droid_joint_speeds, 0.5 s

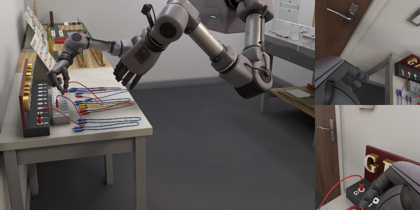R joints 22 27 82 67 -71 -11, 579 -314 139, -6 54 -84, 96 26 10, 0, tips 12 35 124, 21 57 126, 5 44 68, -12 41 60, -27 39 54. L joints 29 38 112 84 -100 69, 498 250 369, -33 -83 -46, -84 2 55, 96, tips 15 12 123, 26 -105 124, 5 -106 125, -16 -106 122, -40 -102 103. Torso joints 586. Base. Camera 961 1306 648, -43 -84 -34, -89 46 0

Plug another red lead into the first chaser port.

[0.34, -0.18, -0.72, -0.24, 0.02, 0.34, 1.00, 0.000, 0.002, 0.000, -0.002, -0.004, -0.002, 0.000, 0.002, -0.005, 0.000, 0.002, -0.004, 0.000, 0.002, -0.006, 0.00, 0.00, 0.00, 0.00, 0.00, 0.00, 0.00, 0.000, 0.000, 0.000, 0.000, 0.000, 0.000, 0.000, 0.000, 0.000, 0.000, 0.000, 0.000, 0.000, 0.000, 0.000, 0.000, 0.000, 0.000, 0.000]
